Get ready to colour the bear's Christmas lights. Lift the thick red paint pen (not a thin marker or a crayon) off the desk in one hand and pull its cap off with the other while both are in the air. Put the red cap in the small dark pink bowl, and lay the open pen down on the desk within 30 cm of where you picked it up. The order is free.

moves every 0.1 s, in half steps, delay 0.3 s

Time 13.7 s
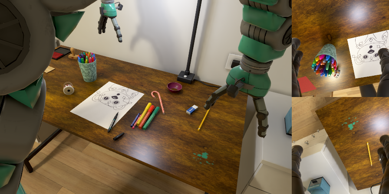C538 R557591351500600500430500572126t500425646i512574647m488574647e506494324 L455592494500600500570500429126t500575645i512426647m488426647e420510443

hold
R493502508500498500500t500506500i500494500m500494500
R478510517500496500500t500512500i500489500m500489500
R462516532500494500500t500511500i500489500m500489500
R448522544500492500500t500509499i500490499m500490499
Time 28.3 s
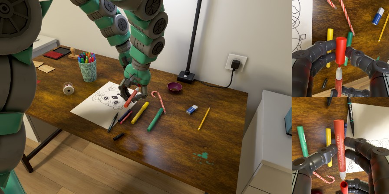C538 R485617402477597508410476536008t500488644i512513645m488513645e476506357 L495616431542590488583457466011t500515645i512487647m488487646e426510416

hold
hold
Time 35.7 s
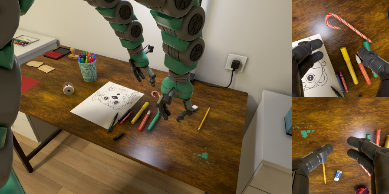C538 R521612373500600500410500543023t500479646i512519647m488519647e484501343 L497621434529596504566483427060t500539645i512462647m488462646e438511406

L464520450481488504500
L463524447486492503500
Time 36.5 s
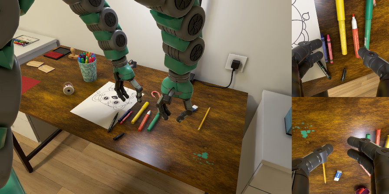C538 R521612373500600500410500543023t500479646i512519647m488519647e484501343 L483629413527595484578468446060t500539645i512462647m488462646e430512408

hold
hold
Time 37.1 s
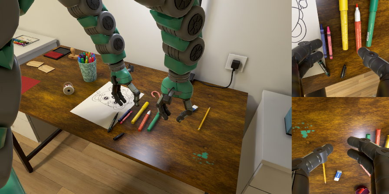C538 R521612373500600500410500543023t500479646i512519647m488519647e484501343 L482631412527595483579468448060t500539645i512462647m488462646e430513409

L497534497
L496530499500498500500
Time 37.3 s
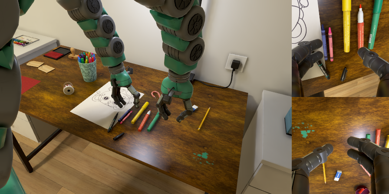C538 R521612373500600500410500543023t500479646i512519647m488519647e484501343 L482636412528595484581468452060t500539645i512462647m488462646e431516409

L498522499
L499516497
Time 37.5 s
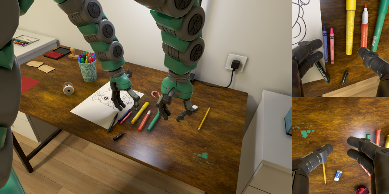C538 R521612373500600500410500543023t500479646i512519647m488519647e484501343 L482638412528595484582468452060t500539645i512462647m488462646e432518410

hold
hold
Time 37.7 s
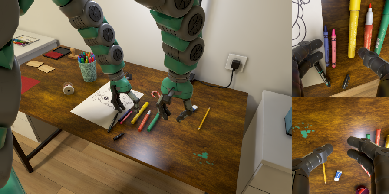C538 R521612373500600500410500543023t500479646i512519647m488519647e484501343 L481641412528595484582468453060t500539645i512462647m488462646e432520411

hold
hold
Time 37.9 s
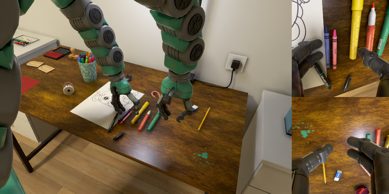C538 R521612373500600500410500543023t500479646i512519647m488519647e484501343 L481642411528595484582468453060t500539645i512462647m488462646e432521411

L505500498500498500500
L510500497500496500500
L510500495500496500500
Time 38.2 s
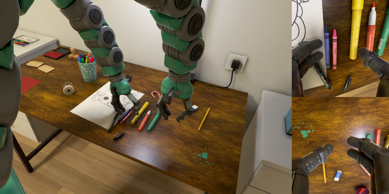C538 R521612373500600500410500543023t500479646i512519647m488519647e484501343 L481642411528595484582468453060t500539645i512462647m488462646e432521411

L510500495500496500500
L510500495500496500500
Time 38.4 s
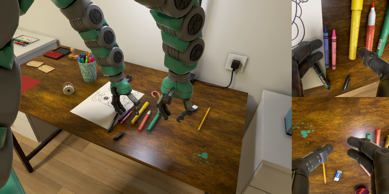C538 R521612373500600500410500543023t500479646i512519647m488519647e484501343 L483642411528595485583468454060t500539645i512462647m488462646e433521411

L510500495500496500500
L508500495500496500500
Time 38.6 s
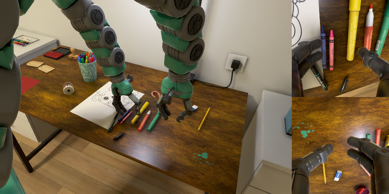C538 R521612373500600500410500543023t500479646i512519647m488519647e484501343 L483642411529595485583468455060t500539645i512462647m488462646e434521410

L508500495500496500500
L510500497500496500500
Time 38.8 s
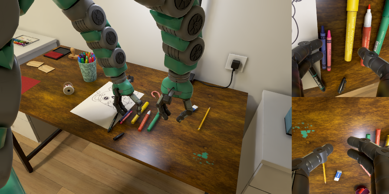C538 R521612373500600500410500543023t500479646i512519647m488519647e484501343 L485642410529595485584468456060t500539645i512462647m488462646e435521409

L510500497500496500500
L510500495500496500500
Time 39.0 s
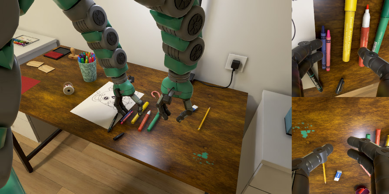C538 R521612373500600500410500543023t500479646i512519647m488519647e484501343 L485642409529595486585468457060t500539645i512462647m488462646e436521408

L510500495500496500500
L510500495500496500500
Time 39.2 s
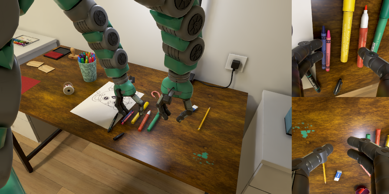C538 R521612373500600500410500543023t500479646i512519647m488519647e484501343 L486642409529595486585468459060t500539645i512462647m488462646e437521407

L508498497501496498500
hold
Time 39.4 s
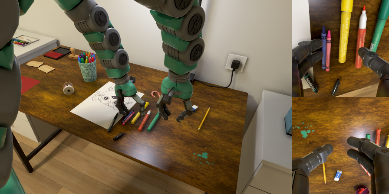C538 R521612373500600500410500543023t500479646i512519647m488519647e484501343 L487642409529595486586468460060t500539645i512462647m488462646e438521407

hold
hold
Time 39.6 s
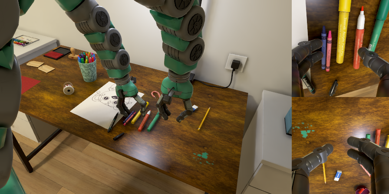C538 R521612373500600500410500543023t500479646i512519647m488519647e484501343 L488642408529595487586468461060t500539645i512462647m488462646e438521406

hold
L497486501
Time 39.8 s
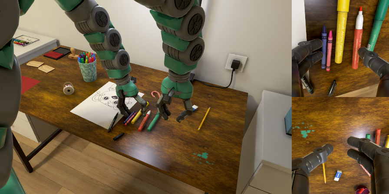C538 R521612373500600500410500543023t500479646i512519647m488519647e484501343 L488642408530595487586467461060t500539645i512462647m488462646e438521406

L497468503e484476496
L493448506e477462493
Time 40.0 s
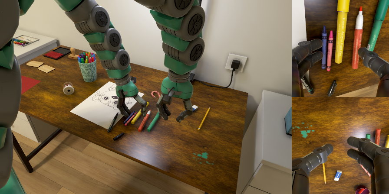C538 R521612373500600500410500543023t500479646i512519647m488519647e484501343 L488642408530595487586467461060t500539645i512462647m488462646e438521406

L488434508499500502500
L481424516502500507500
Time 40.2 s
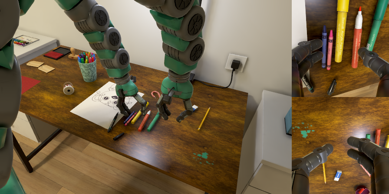C538 R521612373500600500410500543023t500479646i512519647m488519647e484501343 L488637409530595487586467461060t500539645i512462647m488462646e436519405

L480418524506500513500
L479422526507500516500
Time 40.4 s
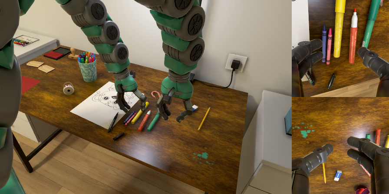C538 R521612373500600500410500543023t500479646i512519647m488519647e484501343 L486630410529595487587468461060t500539645i512462647m488462646e433514404

L479434526508500514500
L481448522506500513500
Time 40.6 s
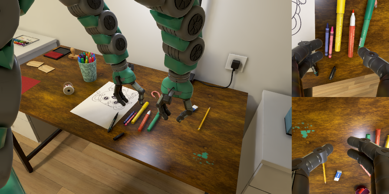C538 R521612373500600500410500543023t500479646i512519647m488519647e484501343 L484621413525596490588473461060t500539645i512462647m488462646e432507400

L482456519505500510500
L491472512
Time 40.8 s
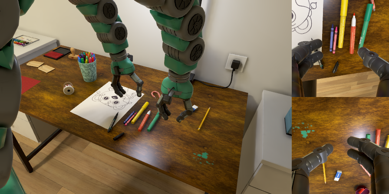C538 R521612373500600500410500543023t500479646i512519647m488519647e484501343 L482615415521598493589478460060t500539645i512462647m488462646e431502395

hold
hold
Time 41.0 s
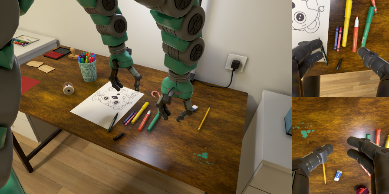C538 R521612373500600500410500543023t500479646i512519647m488519647e484501343 L480612416518598494590481460060t500539645i512462647m488462646e431500393

hold
hold
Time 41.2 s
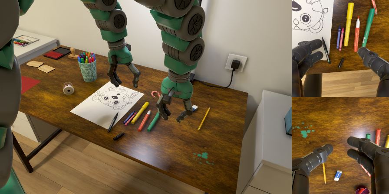C538 R521612373500600500410500543023t500479646i512519647m488519647e484501343 L480610417518598494590482460060t500539645i512462647m488462646e430499393

hold
hold
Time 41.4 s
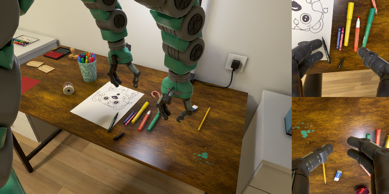C538 R521612373500600500410500543023t500479646i512519647m488519647e484501343 L480610417517598494590482460060t500539645i512462647m488462646e430499393

hold
hold
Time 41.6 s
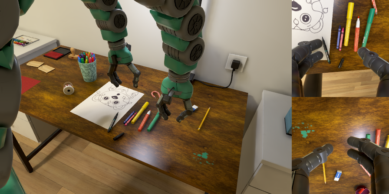C538 R521612373500600500410500543023t500479646i512519647m488519647e484501343 L480610417517598494590482460060t500539645i512462647m488462646e430499393

hold
hold
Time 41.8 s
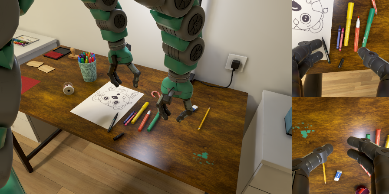C538 R521612373500600500410500543023t500479646i512519647m488519647e484501343 L480610417517598494590482460060t500539645i512462647m488462646e430499393

hold
hold
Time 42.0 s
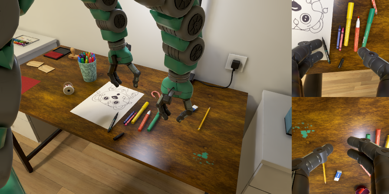C538 R521612373500600500410500543023t500479646i512519647m488519647e484501343 L480610417517598494590482460060t500539645i512462647m488462646e430499393

done
